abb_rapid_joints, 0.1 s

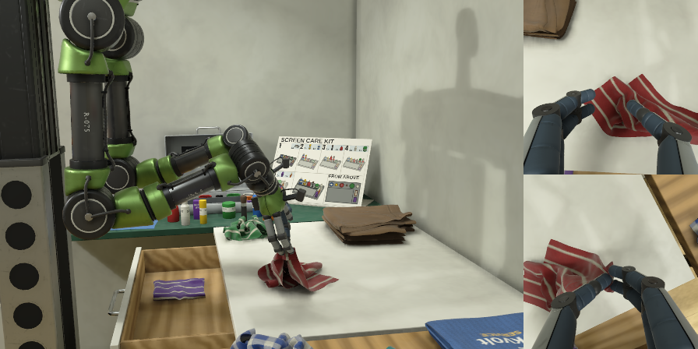R joints -6 -11 121 29 -76 117, 469 -139 935, 26 -7 -96, -41 -91 -4, 0, tips 0 -8 145, 12 6 147, -12 5 146. L joints -11 -8 119 35 -76 91, 512 90 962, 52 0 -85, -1 -100 0, 44, tips 0 31 145, 12 -30 147, -12 -30 147. Torso joints 699. Base. Camera 246 -1391 1326, 13 98 -17, 99 -14 -2
T_ROB_R: MoveAbsJ [-6.4,-10.6,120.8,29.5,-76.1,116.7], vmax, fine, tool0;
T_ROB_R: g_MoveTo 0.0;
T_ROB_R: Set_thumb [0.0,-7.6,144.5];
T_ROB_R: Set_index [11.5,5.8,146.5];
T_ROB_R: Set_middle [-11.5,5.4,145.8];
T_ROB_L: MoveAbsJ [-10.6,-7.9,119.0,35.3,-76.0,90.9], vmax, fine, tool0;
T_ROB_L: g_MoveTo 43.7;
T_ROB_L: Set_thumb [0.0,31.1,145.4];
T_ROB_L: Set_index [11.5,-29.7,146.9];
T_ROB_L: Set_middle [-11.5,-29.7,147.0];
Set_torso [698.5];
Set_base [0.0,0.0,0.0];

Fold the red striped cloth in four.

T_ROB_R: MoveAbsJ [-6.4,-10.5,120.7,29.5,-76.1,116.7], vmax, fine, tool0;
T_ROB_R: g_MoveTo 0.5;
T_ROB_R: Set_thumb [0.0,23.4,123.6];
T_ROB_R: Set_index [11.5,-20.4,131.4];
T_ROB_R: Set_middle [-11.5,-18.7,131.6];
T_ROB_L: MoveAbsJ [-10.6,-4.5,114.8,37.2,-81.0,87.8], vmax, fine, tool0;
T_ROB_L: g_MoveTo 34.8;
T_ROB_L: Set_thumb [0.0,27.0,146.2];
T_ROB_L: Set_index [11.5,-25.4,146.9];
T_ROB_L: Set_middle [-11.5,-25.5,147.0];
Set_base [0.0,-0.2,0.0];
